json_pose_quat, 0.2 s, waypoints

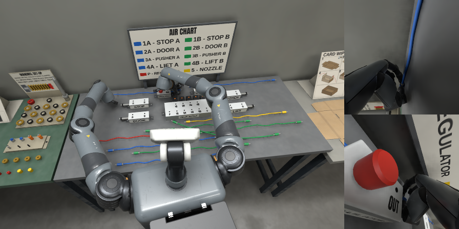R 719 -195 3, -10 -48 -87, 91 -40 11, 0, tips 15 36 105, 25 57 108, 6 45 63, -14 43 56. L 819 379 7, 22 73 -64, -97 8 -23, 1, tips 17 -34 107, 25 -58 108, 6 -44 72, -13 -40 64. Base. Camera -154 46 854, 62 -13 -77, -23 -97 -3
{"right": {"position": [0.719, -0.195, 0.003], "rotation": [0.182, 0.819, 0.515, -0.177], "gripper": 0.000, "thumb": [0.015, 0.036, 0.105], "index": [0.025, 0.057, 0.108], "middle": [0.006, 0.045, 0.063], "ring": [-0.014, 0.043, 0.056]}, "left": {"position": [0.819, 0.379, 0.007], "rotation": [0.373, -0.648, 0.634, 0.198], "gripper": 0.001, "thumb": [0.017, -0.034, 0.107], "index": [0.025, -0.058, 0.108], "middle": [0.006, -0.044, 0.072], "ring": [-0.013, -0.040, 0.064]}, "base": [0.000, 0.000, 0.000]}

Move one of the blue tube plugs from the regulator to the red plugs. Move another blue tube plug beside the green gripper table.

{"right": {"position": [0.718, -0.195, -0.002], "rotation": [0.180, 0.817, 0.517, -0.182], "thumb": [0.022, 0.054, 0.097], "index": [0.024, 0.036, 0.093], "ring": [-0.013, 0.043, 0.056]}, "left": {"position": [0.820, 0.379, 0.007], "gripper": 0.000, "thumb": [0.021, -0.056, 0.094], "index": [0.023, -0.037, 0.094], "middle": [0.006, -0.044, 0.069], "ring": [-0.013, -0.040, 0.061]}}
